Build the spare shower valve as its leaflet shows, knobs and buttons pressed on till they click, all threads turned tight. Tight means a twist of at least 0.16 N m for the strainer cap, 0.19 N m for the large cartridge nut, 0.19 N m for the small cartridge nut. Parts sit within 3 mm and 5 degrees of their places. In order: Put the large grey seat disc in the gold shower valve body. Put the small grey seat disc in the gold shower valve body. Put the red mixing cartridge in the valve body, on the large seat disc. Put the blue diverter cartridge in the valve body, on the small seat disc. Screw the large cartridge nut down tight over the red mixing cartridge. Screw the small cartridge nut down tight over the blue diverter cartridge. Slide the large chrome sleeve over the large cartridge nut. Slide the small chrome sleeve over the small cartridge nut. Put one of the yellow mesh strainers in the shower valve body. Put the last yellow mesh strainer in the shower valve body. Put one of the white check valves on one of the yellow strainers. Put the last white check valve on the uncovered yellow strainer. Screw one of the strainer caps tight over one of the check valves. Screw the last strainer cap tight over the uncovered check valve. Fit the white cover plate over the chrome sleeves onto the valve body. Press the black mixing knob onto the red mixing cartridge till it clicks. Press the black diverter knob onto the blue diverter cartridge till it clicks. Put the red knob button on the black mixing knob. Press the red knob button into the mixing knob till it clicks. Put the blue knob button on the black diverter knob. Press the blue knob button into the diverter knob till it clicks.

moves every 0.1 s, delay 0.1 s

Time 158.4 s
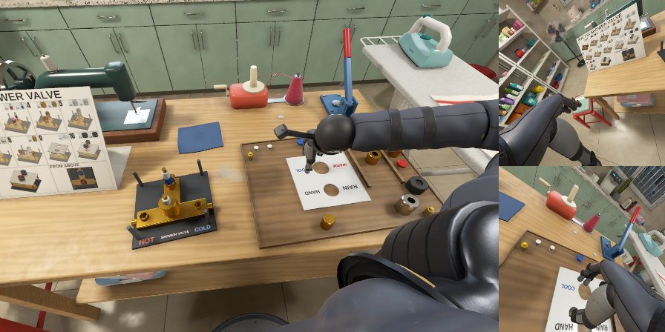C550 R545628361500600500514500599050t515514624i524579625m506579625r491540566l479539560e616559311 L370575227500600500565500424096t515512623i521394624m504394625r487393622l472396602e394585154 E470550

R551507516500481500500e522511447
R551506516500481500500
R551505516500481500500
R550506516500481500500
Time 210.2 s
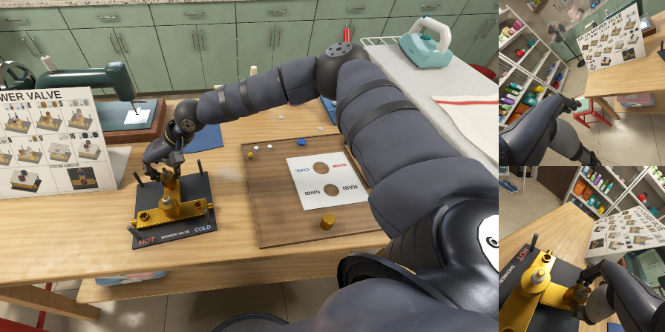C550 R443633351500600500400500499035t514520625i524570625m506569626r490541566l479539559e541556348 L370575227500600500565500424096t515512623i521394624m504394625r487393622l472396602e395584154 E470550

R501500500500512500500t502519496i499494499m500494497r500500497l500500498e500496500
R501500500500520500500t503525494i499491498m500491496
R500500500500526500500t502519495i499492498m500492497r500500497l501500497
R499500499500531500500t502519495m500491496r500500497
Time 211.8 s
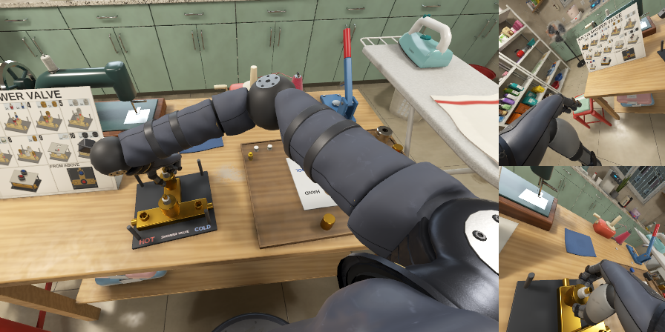C550 R443633351499600501540500592031t511523624i524568625m506569625r490542556l478541551e511566339 L370575227500600500565500424096t515512623i521394624m504394625r487393622l472396602e394584154 E470550

R500499501499526499500t510526492e482504489
R500499501499526500500
R499499501500526500500t514525492i497490497
R499499501500520500500
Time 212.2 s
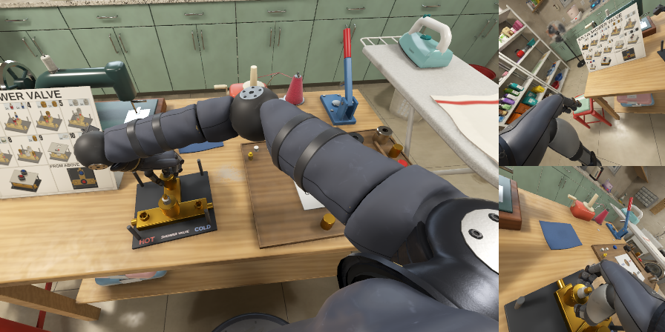C550 R443633351500600501571500571030t510524624i525568625m506569625r490543556l478542551e504569335 L370575227500600500565500424096t515512623i521394624m504394625r487393622l472396602e394584154 E470550

R501500500499510499500t511525493m500486495
hold
R501500500
Rt510524493i498491498
Rt505512498i499496499m500493498
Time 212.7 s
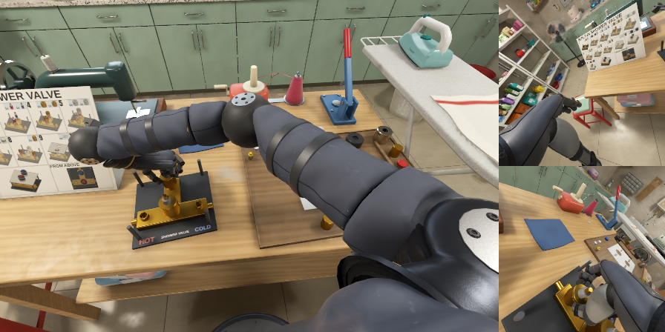C550 R443633351501600500579499561032t512523624i524569625m506570626r490543556l478542551e501570332 L370575227500600500565500424096t515512623i521394624m504394625r487393622l472396602e395584154 E470550

Rt499500500i500501500m500501500
Rt500499500i500502500m500502500
Rt500498500i500503500m500503500
Rt501497500i500503500m500504500
Rt502496500i500504500r500498502l500499502
Rt502497500r500499504l500499503
Rt502499500r500498507l501498506
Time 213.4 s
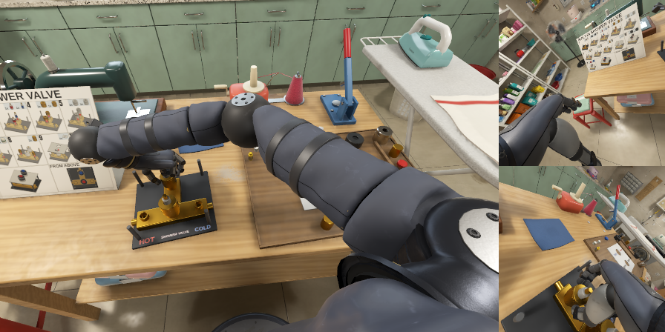C550 R443633351501600500579499561039t512519624i524572625m506574626r490543556l478542551e501570332 L370575227500600500565500424096t515512623i521394624m504394625r487393622l472396602e395584154 E470550

Rl501499504
Rt501501500r500500504
Rr500500502l500500502
Rr500500502
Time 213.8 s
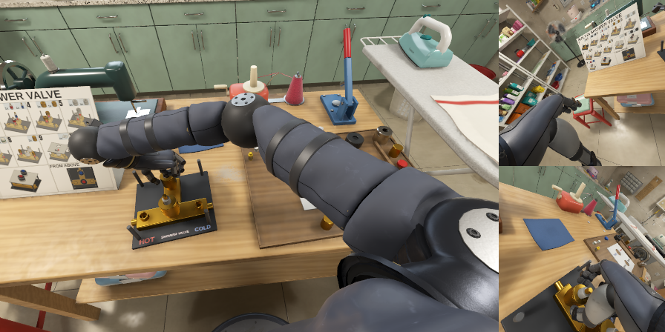C550 R443633351501600500579499561042t514518624i524575625m506575626r490541563l478540556e501570332 L370575227500600500565500424096t515512623i521394624m504394625r487393622l472396602e394584154 E470550

Rl500500502
Rr500500502
hold
Rr500499501l501499501
hold
R500499500500499501500
R500498500500497501500
R500498501500493500500
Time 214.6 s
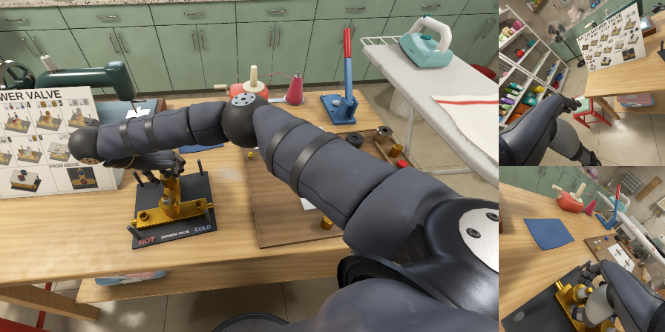C550 R443633351500600500579500561042t515518624i524575625m506575626r490540566l479539560e501570333 L370575227500600500565500424096t515512623i521394624m504394625r487393622l472396602e395584154 E470550

R500500500500489500500
R500500500500483500500
R501500500500477500500e513491510
R501499500500475500500
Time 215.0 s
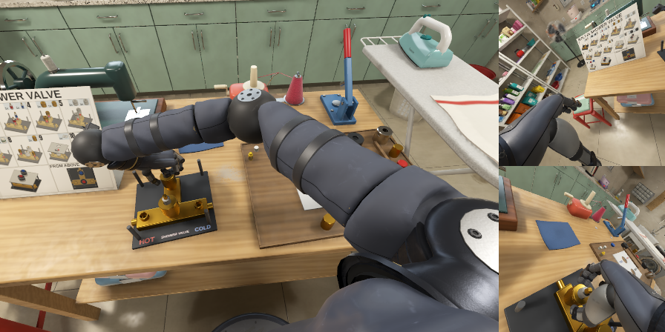C550 R443633351500600500571500571042t515518624i524575625m506575626r490540566l479539560e504569335 L370575227500600500565500424096t515512623i521394624m504394625r487393622l472396602e395584154 E470550

R500500500500475500500
R500500500500482500500
R500499500500492500500
hold
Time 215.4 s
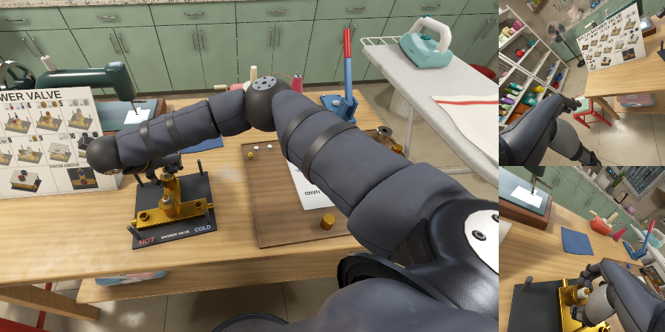C550 R443633351500600500541500591042t515518624i524575625m506575626r490540566l479539560e510566339 L370575227500600500565500424096t515512623i521394624m504394625r487393622l472396602e395584154 E470550

hold
Rm500498499
R500501500500502500500t500505500i500496500m500494499
R500502500500504500500
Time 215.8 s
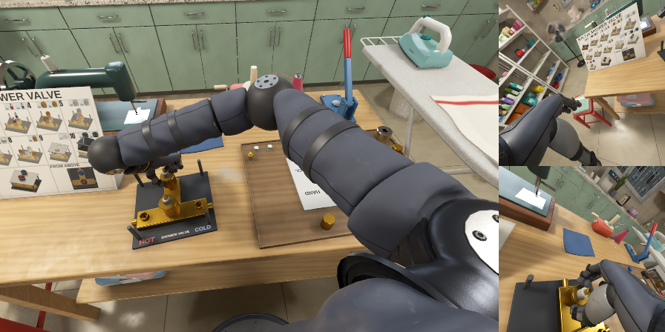C550 R443633351500600500538500593041t515518624i524574625m506574625r490540566l479539560e511566339 L370575227500600500565500424096t515512623i521394624m504394625r487393622l472396602e395584154 E470550

R500501500500504500500m500495500
R501500500500503500500t500499500i500497500m500501500
R501500500500504500500i500497501
R500500500500508500500i500497501
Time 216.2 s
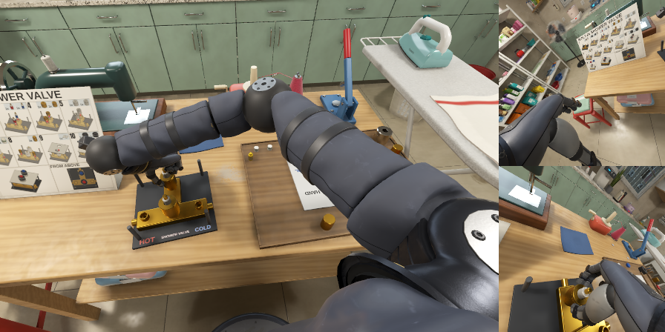C550 R443633351500600500542500591035t514521624i524570625m506571625r490540566l479539560e510567338 L370575227500600500565500424096t515512623i521394624m504394625r487393622l472396602e395584154 E470550

R500500500500516500500t501502500i500501500m500499500
R500500500500522500500t501510499i499498499m500496499r500501498l500500499e485504491
R500500500500521500500t501513498i499496499m500494499r500500497l501500497
R500500500500517500500i499495499r500500497
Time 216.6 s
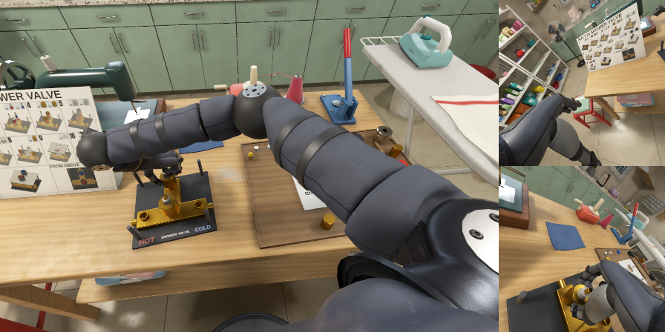C550 R443633351500600500564500577033t514522624i524569625m507571625r490540565l479539559e505568336 L370575227500600500565500424096t515512623i521394624m504394625r487393622l472396602e395584154 E470550

R501500500500515500500t502513497i499494498m499493498r500500497l501501497
R501500500500514500500t504515497i499493498m499492497r500500497
R500500500500508500500t505518496i499492498m499491497r500500497l500500498
R500499500500503500500t506520495i499491498m500490497r500500497l500500498
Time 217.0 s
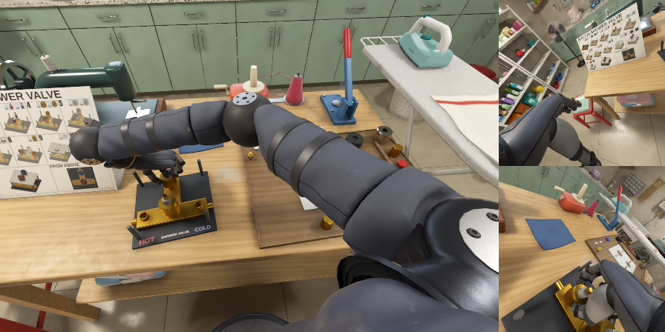C550 R443633351500600500579500562031t512523624i524568625m506570625r490540561l479540555e501570333 L370575227500600500565500424096t515512623i521394624m504394625r487393622l472396602e395584154 E470550

Rt507522494i498490497m500489496l500500498
Rt507523493i498489497m500488496r500501497l500501498
Rt508523493l500501498
Rr500501498
R501499500
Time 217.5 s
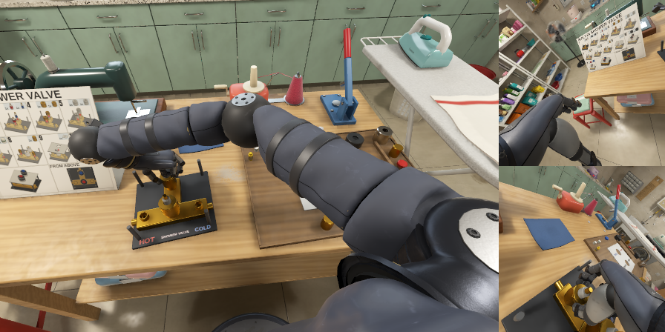C550 R443633351500600500579500561031t512524624i524568625m506570625r490541558l478541552e501570332 L370575227500600500565500424096t515512623i521394624m504394625r487393622l472396602e395584154 E470550

Rr500501499l500501499
hold
R501498500
Rt509523493r499501499
hold
Rt505512498i499494499m499494498r500501500
Rt499500500i499500500m500499500r501499500
Rt500499500i500501500m500502500
R501499500t500498500i500503500m500503500
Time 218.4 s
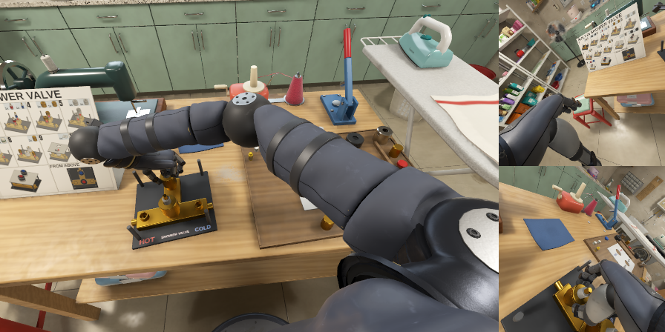C550 R443633351500600500579500561033t512521624i524569625m506570625r490542556l478542551e501570333 L370575227500600500565500424096t515512623i521394624m504394625r487393622l472396602e395584154 E470550

Rt500497500i500504500m500504500
hold
hold
Rt502499500i500502500r500498502l500499501
Rr500499506l501498506
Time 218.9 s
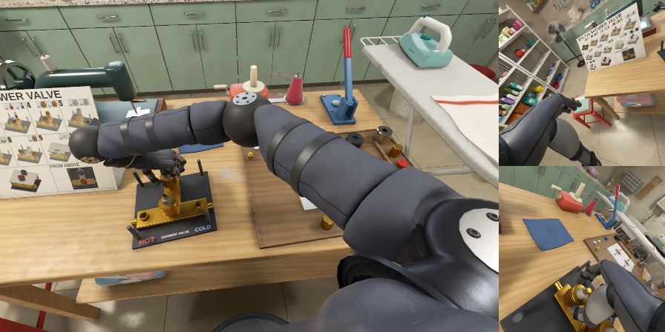C550 R443633351500600500579500561040t512519624i524573625m506574625r491541556l478542551e501570333 L370575227500600500565500424096t515512623i521394624m504394625r487393622l472396602e395584154 E470550

Rt503500500m500501500l500499504
Rr499500504l500499503
Ri499501500l500500502
Rr500500502
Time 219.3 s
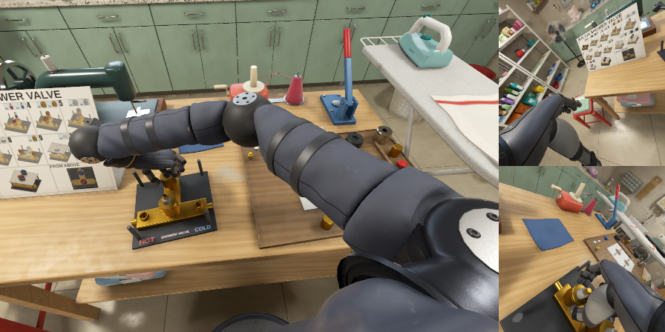C550 R443633351500600500580500561042t515518624i524575625m506575625r490540562l478540556e501570333 L370575227500600500565500424096t515512623i521394624m504394625r487393622l472396602e395584154 E470550

R500500500r500500502
Rr500500502l500500502
Rr500500502
hold
Rl501500501
hold
R500501500l501499501
hold
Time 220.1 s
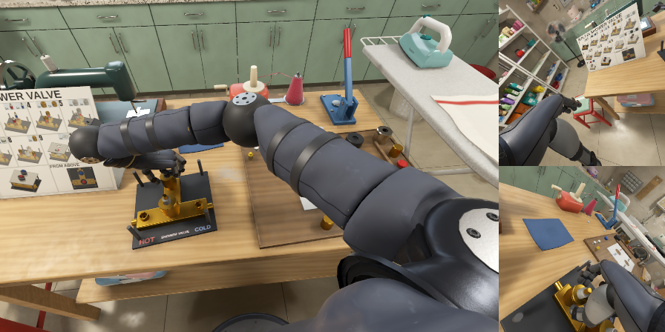C550 R443633351500600500580500561042t515518624i523575625m506576625r490540566l479540559e501570333 L370575227500600500565500424096t515512623i521394624m504394625r487393622l472396602e395584154 E470550

hold
hold
R500499500500494500500
R500498500500487500500
R501499500500480500500
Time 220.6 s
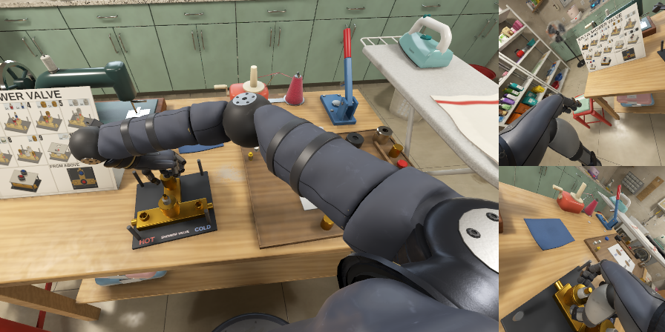C550 R443633351500600500579500561042t515518624i523575625m506576625r490540566l479539560e501570333 L370575227500600500565500424096t515512623i521394624m504394625r487393622l472396602e395584154 E470550

R500500500500475500500e517490511
R500500500500471500500
R500499500500469500500
R500500500500468500500
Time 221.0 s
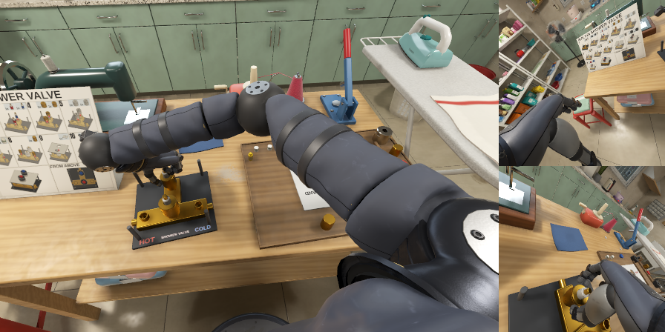C550 R443633351501600500550500587043t515518624i523575625m506576625r490540566l479539560e508567337 L370575227500600500565500424096t515512623i521394624m504394625r487393622l472396602e395584154 E470550

R500499500500470501500e521490511
R501500499500482501500
R501499500500494500500
R500500500
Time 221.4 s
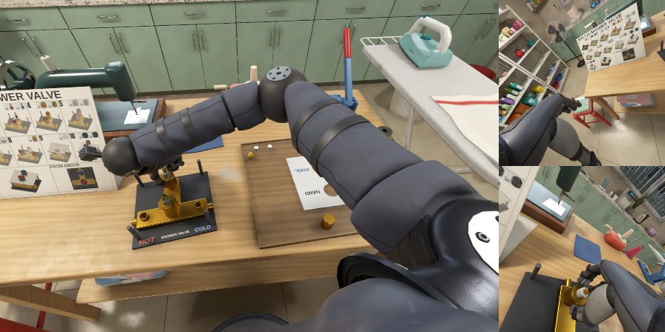C550 R443633351500600501514499599043t515518624i523575625m506576625r490540566l479539560e516563342 L370575227500600500565500424096t515512623i521394624m504394625r487393622l472396602e395584154 E470550

hold
Rt500504500i500496500m500496500
R500501500500502500500m500495500
R500501500500504500500t500504500i500496500m500495500
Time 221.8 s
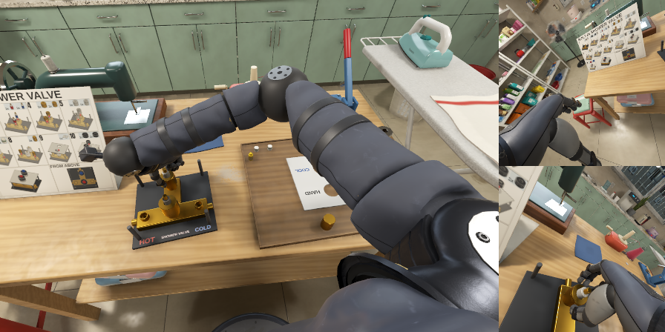C550 R443633351500600501511499599041t515519624i523575625m506575625r490540566l479539560e516563342 L370575227500600500565500424096t515512623i521394624m504394625r487393622l472396602e395584154 E470550

R500501500500504500500t500499500i500496500m500495500
R500501500500503500500i500496500m500495500
R500500500500504500500i500496500m500500499
R500500499500507500500t501506499i500499500m500498499
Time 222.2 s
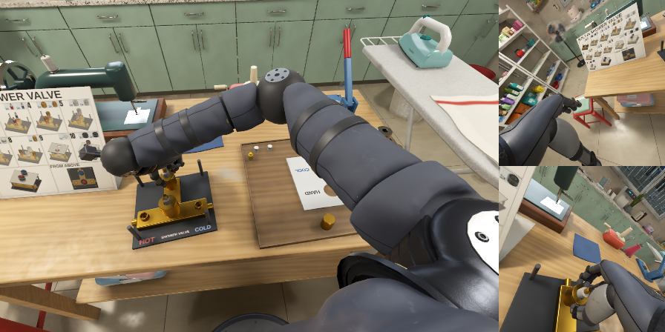C550 R443633351500600501517499599035t515519624i523570625m506569626r490540566l479539560e515564341 L370575227500600500565500424096t515512623i521394624m504394625r487393622l472396602e395584154 E470550

R500500499500515500500t501516497i499495498m500493497r500501498l500500498
R500500500500523500500t502524494i499490497m499488496r500500497l500500497
R500500500500525500500t503525494i499488497m499487496r500500497l501500497e484504491
R500499500500523500500t505524494i498488497m499487496r500500497l501501497
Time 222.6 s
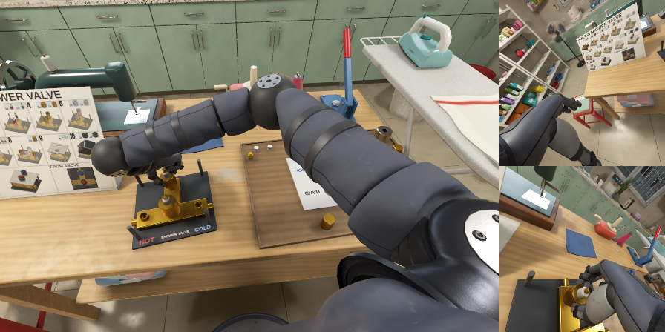C550 R443633351500600500533499595032t514522624i524569625m506569625r490540565l479539559e511566339 L370575227500600500565500424096t515512623i521394624m504394625r487393622l472396602e395584154 E470550

R501499500500522500500t507523494m500486495r500500497
R501500500500522500500t510523494r500500497l500500498
R500500500500522500500t511524494r500500497l500500498
R499500500500520500500
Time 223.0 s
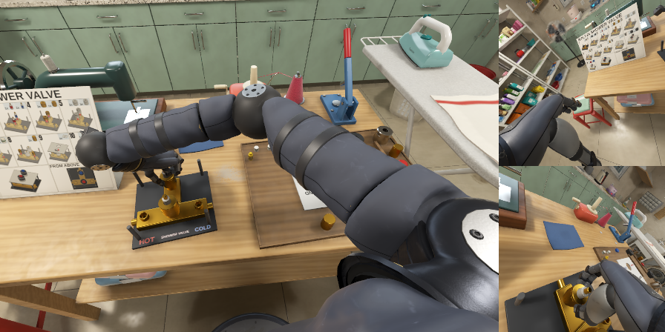C550 R443633350500600500566500575030t509523624i524568625m506568625r490540560l479540555e504569335 L370575227500600500565500424096t515512623i521394624m504394625r487393622l472396602e394584154 E470550

R499500501500513500500t513524494i498488497m499488496r500501498l500501498
Rt515524494
Rt517524493i498487496r499501498l500501498
hold
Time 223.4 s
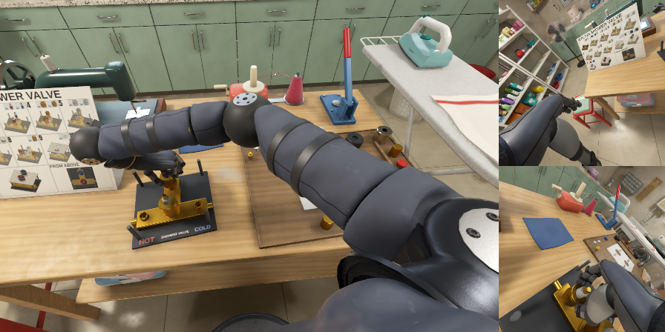C550 R444633350501600500579499561029t507524623i524568625m506567625r491541558l479540553e501570333 L370575227500600500565500424096t515512623i521394624m504394625r487393622l472396602e394584154 E470550

R499501501500500500500
Rt516524493i497486496m500491496r500502499l500501499
hold
hold
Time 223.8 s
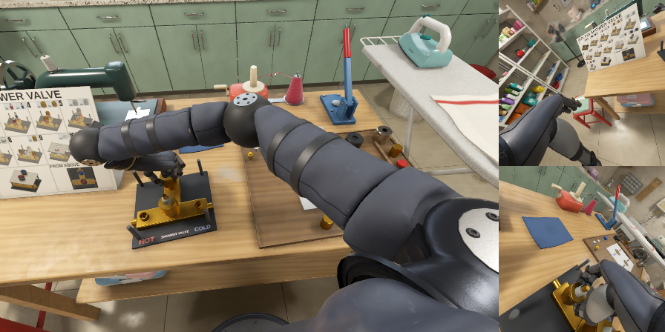C550 R444633350501600499579499561028t511525624i524569625m505565624r490542556l478542551e501571333 L370575227500600500565500424096t515512623i521394624m504394625r487393622l472396602e394584154 E470550

Rt512520495i498486497m500493498
Rt505508499i500494499m500497499
Rt500499500i501500500m500501500
Rt500498500i500502500m500502500
Rt501497500i500503500m500503500
Rt501497500i499504500m500503500
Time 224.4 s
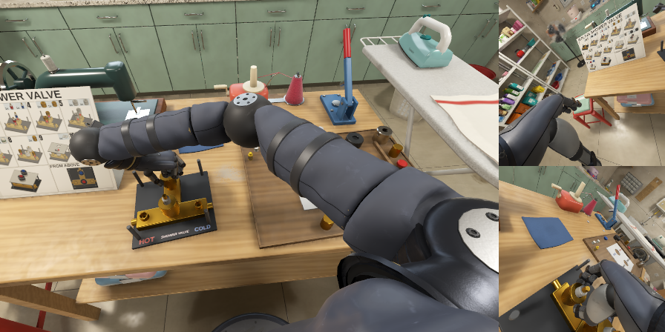C550 R444633350501600500579499561032t510522624i524571626m505567625r490543556l478542550e501571333 L370575227500600500565500424096t515512623i521394624m504394625r487393622l472396602e394584154 E470550

Rt503496500i500504500m500507500r500498504l500499501
Rt503497500i500502499m501507500r500499504l501498505
Rt503499501i500501500r500498507l500498504
Rm501501500l501498504
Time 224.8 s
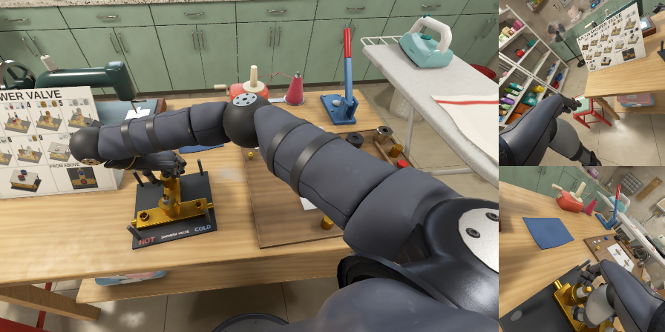C550 R443633350501600500579499561042t512518624i523575625m506574625r490541559l478541552e501571333 L370575227500600500565500424096t515512623i521394624m504394625r487393622l472396602e394584154 E470550

Rt502500500r500499505l500499504
Rt501500500r500500502
Rm500500501r500500502l500501503
Rl501500502
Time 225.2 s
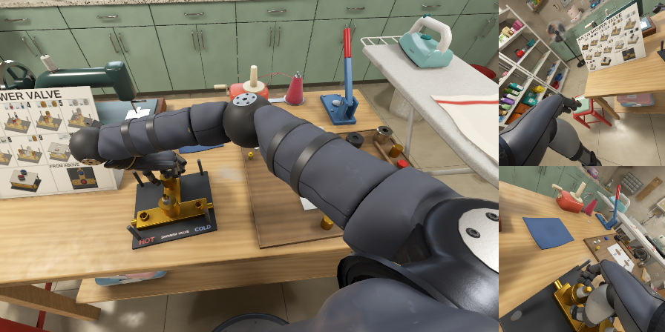C550 R443633350501600500579499561042t515518624i523576626m507575625r490540565l478539558e501571333 L370575227500600500565500424096t515512623i521394624m504394625r487393622l472396602e394584154 E470550

hold
hold
R499498501500495501500
R498497502501488501500
R499498502501480500500
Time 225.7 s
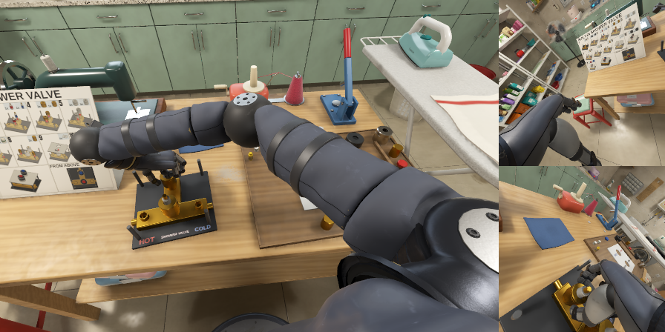C550 R443633350500600500577500563043t515518624i523576626m506575626r490540566l479539560e502570333 L370575227500600500565500424096t515512623i521394624m504394625r487393622l472396602e395584154 E470550

R499500501500475500500
R499499501500473500500
R499499501500474500500e518488511
R499500500500478500500
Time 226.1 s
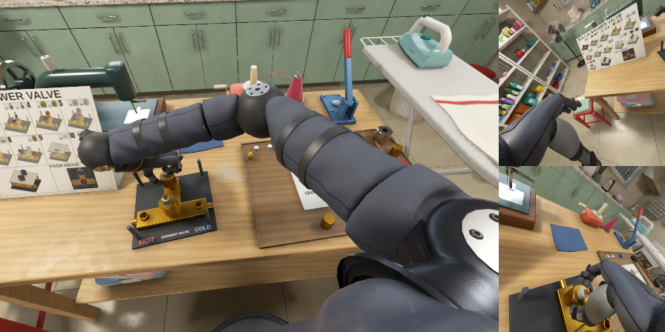C550 R443633351500600501551499586043t515518624i523576626m506575626r490540566l479539560e508568337 L370575227500600500565500424096t515512623i521394624m504394625r487393622l472396602e394584154 E470550

R499500500500484500500
R500500500500490500500
R500500500500494500500
hold
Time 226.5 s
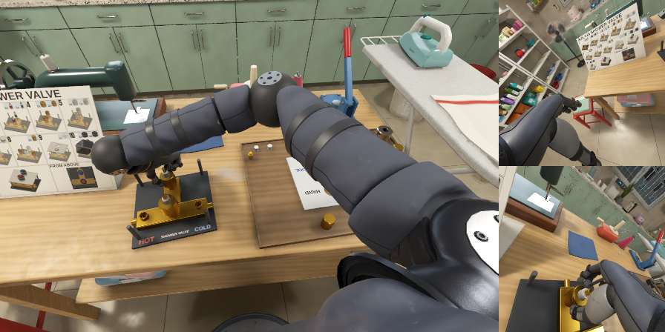C550 R442632351500600501527499596043t515518624i523576626m506575626r490540566l479539560e512565340 L370575227500600500565500424096t515512623i521394624m504394625r487393622l472396602e394584154 E470550

hold
R500500500500501500500t500504500i500495500m500495500
R501501500500502500500t500505500m500494500
R501501499500502500500t500505500i500494500m500494500
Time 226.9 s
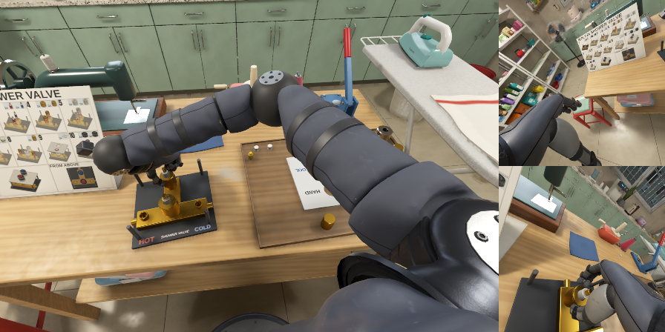C550 R442633351501600501526499597038t515520624i523573626m506573626r490540566l479539560e513564340 L370575227500600500565500424096t515512623i521394624m504394625r487393622l472396602e394584154 E470550

R501500499500503500500t500499500i500494500m500494500
Rt500499500i500494500m500499500
R500501500500502500500t500502500i500499500m500498499
R500501499500502500500t501515497i500495498m499493497r500500499l500501499
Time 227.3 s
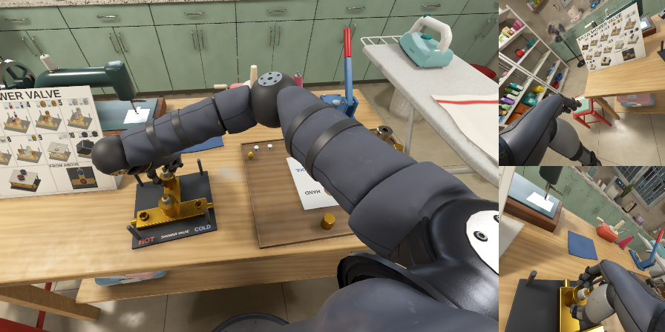C550 R443633351500600501529499596035t515519625i523568626m507570626r490540566l479539560e512565340 L370575227500600500565500424096t515512623i521394624m504394625r487393622l472396602e394584154 E470550

R500500499500503500500t502526493i499490496m499488495r500500497l500500497
R501500499500508500500
R501500500500512500500i498489498m500487496r500500497l501500497
R500499500500514500500t503526493i498488497m500486495r500500497
